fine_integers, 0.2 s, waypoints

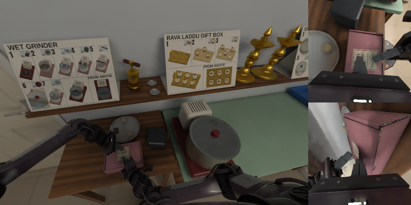R 392 123 896, 76 48 -45, -50 -2 -87, 0. L 451 136 909, -4 -47 -88, -100 -4 7, 0. Base. Head -9 46. Camera 135 -11 1602, 69 -11 -72, -15 -99 0
39184,12309,89625,-16724,12189,-4709,9,45102,13555,90930,19795,-18674,4243,0,0,0,0,-1512,8007

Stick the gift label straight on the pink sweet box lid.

39169,12321,89636,-16724,12196,-4723,0,45173,13453,89745,19802,-18672,4277,6,2,-6,-2,-1508,8009
